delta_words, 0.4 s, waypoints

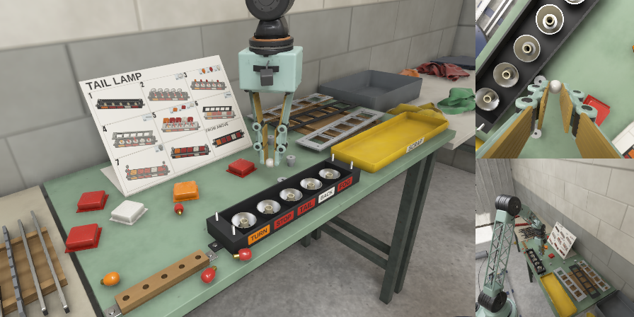R 61 353 691, -1 100 1, -94 -1 33, 20. Base. Camera 444, -2 46 89, 100 5 0

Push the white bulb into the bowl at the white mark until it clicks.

R right 53 near 11 tipnear 22 ccw 3 tipleft 6 close 5 B500500500
